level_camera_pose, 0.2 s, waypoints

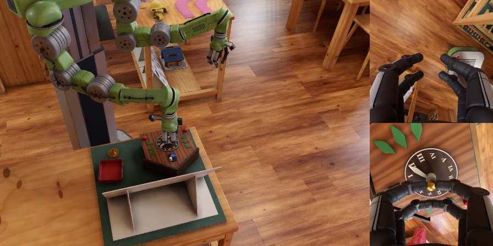R -26 1177 1034, 5 100 -1, 14 0 99, 8, tips 18 -12 130, 18 12 131, -18 5 129, -18 -5 129. L 196 1069 1472, 0 100 0, -68 0 -74, 29, tips 18 23 146, 18 -22 147, -18 -22 147, -18 22 147. Base. Camera 1277, 2 72 69, 100 -3 0
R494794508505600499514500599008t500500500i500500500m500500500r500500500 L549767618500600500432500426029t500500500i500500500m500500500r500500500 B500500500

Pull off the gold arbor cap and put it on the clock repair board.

R494794508505600499514500599000t500514491i500477484m500480484r500520485 Lt500499500
